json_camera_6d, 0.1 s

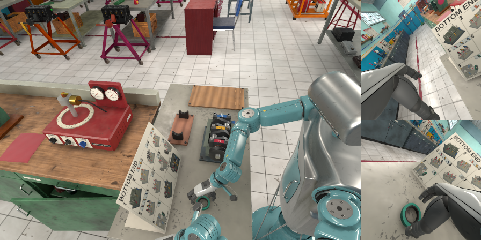R 101 356 928, 7 71 70, -100 9 1, 75, tips 15 2 125, 24 91 126, 6 92 125. L -37 411 638, 8 71 70, 99 -13 2, 96, tips 15 12 123, 23 -101 126, 6 -106 125. Base. Camera 938, -7 -71 -70
{"right": {"position": [0.101, 0.356, 0.928], "rotation": [0.055, 0.699, -0.713, -0.996, 0.090, 0.011], "gripper": 0.075, "thumb": [0.015, 0.002, 0.125], "index": [0.024, 0.091, 0.126], "middle": [0.006, 0.092, 0.125]}, "left": {"position": [-0.037, 0.411, 0.638], "rotation": [-0.102, -0.689, 0.717, 0.992, -0.126, 0.021], "gripper": 0.096, "thumb": [0.015, 0.012, 0.123], "index": [0.023, -0.101, 0.126], "middle": [0.006, -0.106, 0.125]}, "base": [0.000, 0.000, 0.000]}

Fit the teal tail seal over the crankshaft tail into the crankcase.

{"right": {"position": [0.101, 0.358, 0.930], "rotation": [0.055, 0.699, -0.713, -0.996, 0.090, 0.012], "gripper": 0.075, "thumb": [0.015, 0.002, 0.125], "index": [0.024, 0.092, 0.126], "middle": [0.006, 0.091, 0.125]}, "left": {"position": [-0.037, 0.411, 0.638], "rotation": [-0.102, -0.689, 0.717, 0.992, -0.126, 0.021], "gripper": 0.096, "thumb": [0.016, 0.012, 0.123], "index": [0.024, -0.105, 0.124], "middle": [0.006, -0.107, 0.125]}, "base": [0.000, 0.000, 0.000]}
